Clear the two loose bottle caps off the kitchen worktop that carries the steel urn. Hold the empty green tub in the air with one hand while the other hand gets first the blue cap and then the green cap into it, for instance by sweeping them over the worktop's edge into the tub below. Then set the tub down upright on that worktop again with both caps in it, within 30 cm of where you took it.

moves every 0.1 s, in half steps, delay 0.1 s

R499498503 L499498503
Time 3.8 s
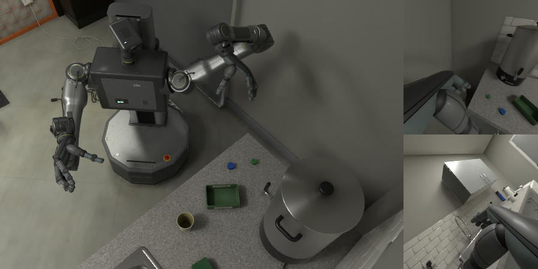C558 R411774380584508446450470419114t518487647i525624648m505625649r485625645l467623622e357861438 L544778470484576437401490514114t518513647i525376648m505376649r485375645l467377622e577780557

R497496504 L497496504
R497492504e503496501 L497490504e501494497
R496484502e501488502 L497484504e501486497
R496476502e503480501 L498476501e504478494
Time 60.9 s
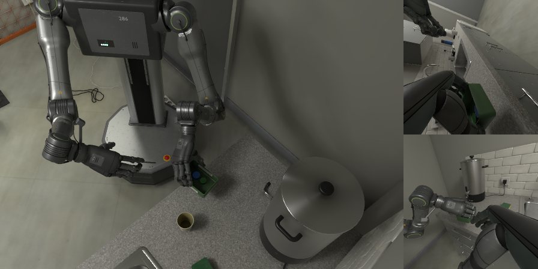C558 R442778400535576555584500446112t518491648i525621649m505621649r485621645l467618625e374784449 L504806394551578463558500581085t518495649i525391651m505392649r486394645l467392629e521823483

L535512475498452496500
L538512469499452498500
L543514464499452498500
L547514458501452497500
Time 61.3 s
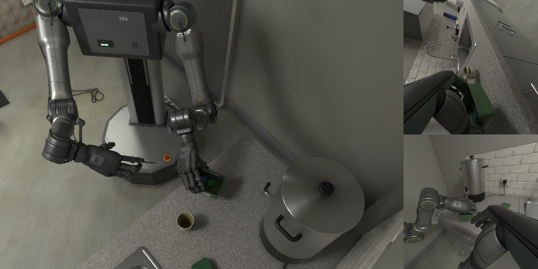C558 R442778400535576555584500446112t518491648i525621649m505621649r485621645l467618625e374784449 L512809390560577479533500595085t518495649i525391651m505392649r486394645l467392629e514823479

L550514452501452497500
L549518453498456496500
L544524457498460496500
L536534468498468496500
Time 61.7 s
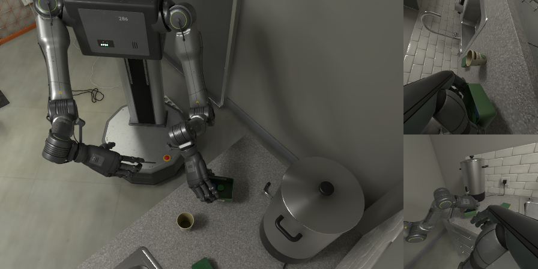C558 R442778400535576555584500446112t518491648i525621649m505621649r485621645l467618625e374784449 L521813382564577497506499600085t518495649i525391651m505392649r486394645l467392629e511820473

L525540477499478498500
L514542487499488498500
L505538496
L500530500
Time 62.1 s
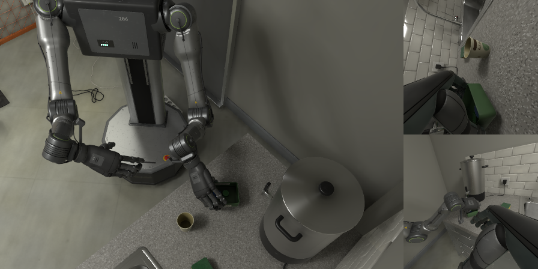C558 R442778400535576555584500446112t518491648i525621649m505621649r485621645l467618625e374784449 L525820379564576504495499600085t518495649i525391651m505392649r486394645l467392629e509820473

L497520504
L496510502
Lt500485500i499502500
hold
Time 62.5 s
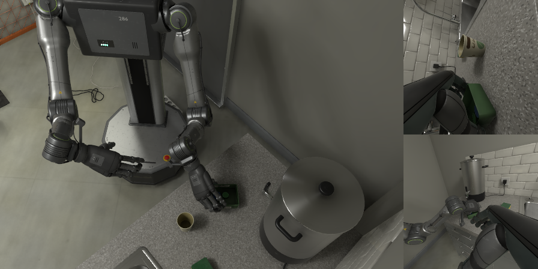C558 R442778400535576555584500446112t518491648i525621649m505621649r485621645l467618625e374784449 L525823379565576503495500600085t518495649i525391650m505392649r486394645l467392629e508821475

L499498503
hold
hold
hold
hold
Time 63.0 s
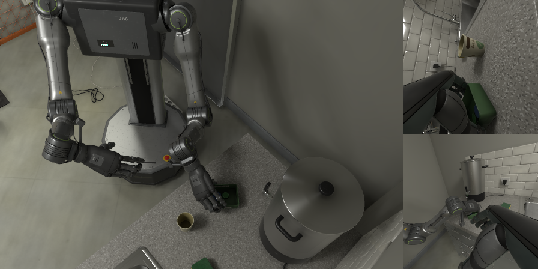C558 R442778400535576555584500446112t518491648i525621649m505621649r485621645l467618625e374784449 L525823379565576503495500600085t518495649i524391650m505392649r486394645l467392629e509821475

hold
L498496501
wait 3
L497496504t500490500i500501500m500508500
L495496503t500497500m500502500
Lt500501500i500499500m500499500
Lr500499500l500499500
Li500499500m500499500r500498500l500498500
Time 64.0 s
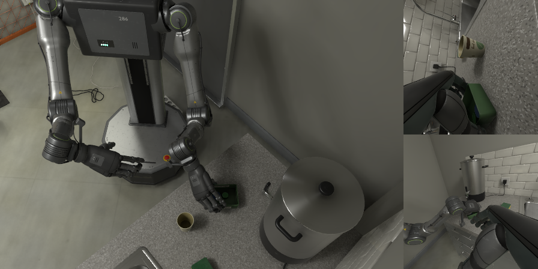C558 R442778400535576555584500446112t518491648i525621649m505621649r485621645l467618625e374784449 L524823379565576503495500600089t519497649i524390650m505391649r486394645l467392629e508821475

L497494504t500501500i500499500
L495484503t500503500i500496500m500497500r500496500l500497499
L492468502t500508500i500492500m500491500r500491500l500493497
L485448501t499510500i500490499m500489500r500488500l500491496
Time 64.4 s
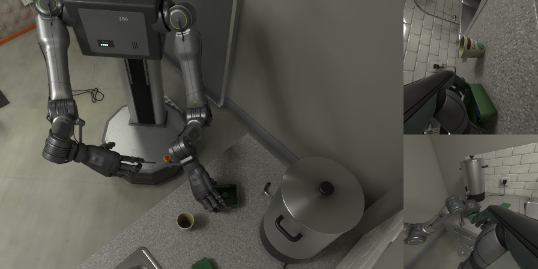C558 R442778400535576555584500446112t518491648i525621649m505621649r485621645l467618625e374784449 L524821379565576503495500600098t518501649i524384650m505386649r485389645l467388628e508821474

L477432502t499508499r500490500l500491496
L466418503t500505499r500494500
L456406501i501499500l499496498
L449404500500498500500
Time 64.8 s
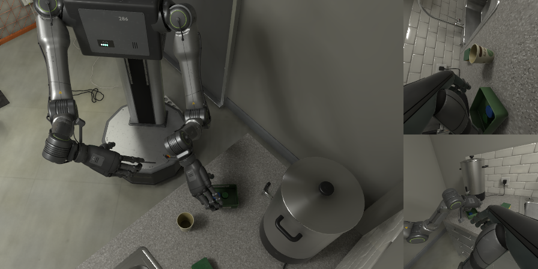C558 R442778400535576555584500446112t518491648i525621649m505621649r485621645l467618625e374784449 L519809379564576503496500600113t518509648i525379649m505379649r485378645l467379624e505816467

L447408500
L452422501
L463438502
L477462502
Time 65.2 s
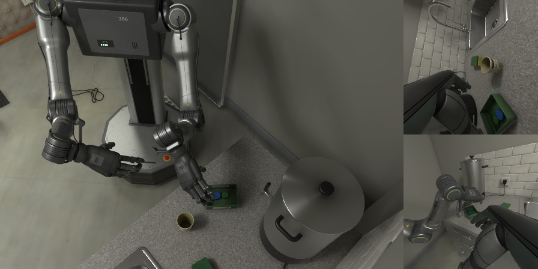C558 R441778400535576555584500446112t518491648i525621649m505621649r485621645l467618625e374784449 L511795379564576503495500600113t518510648i525378649m505379649r485378645l467379623e498809459

hold
L495492503
hold
hold
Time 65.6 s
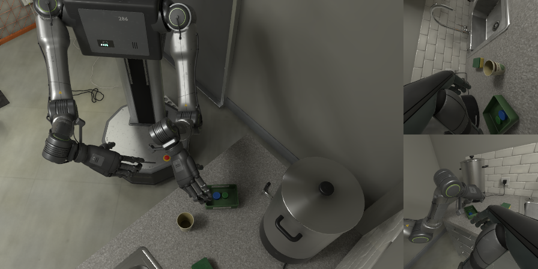C558 R442778400535576555584500446112t518491648i525621649m505621649r485621645l467618625e374784449 L510793379564576503495500600113t518510648i525378649m505379649r485378645l467379623e497808458

hold
hold
hold
hold
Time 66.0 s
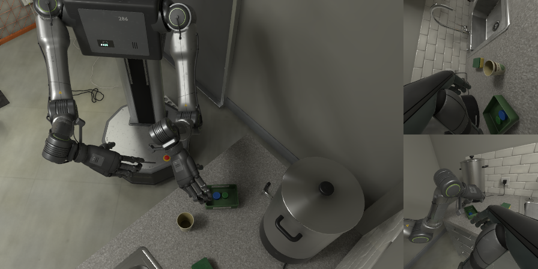C558 R442778400535576555584500446112t518491648i525621649m505621649r485621645l467618625e374784449 L510793379564576503495500600113t518510648i525378649m505379649r485378645l467379623e497808458

hold
hold
hold
hold
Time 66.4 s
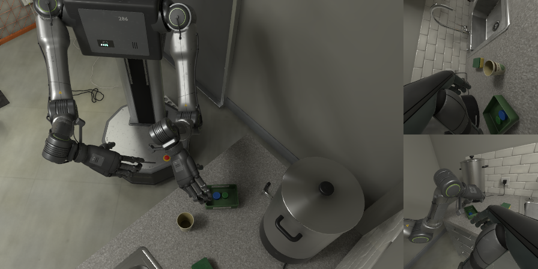C558 R442778400535576555584500446112t518491648i525621649m505621649r485621645l467618625e374784449 L510793379564576503495500600113t518510648i525378649m505379649r485378645l467379623e497808458

done
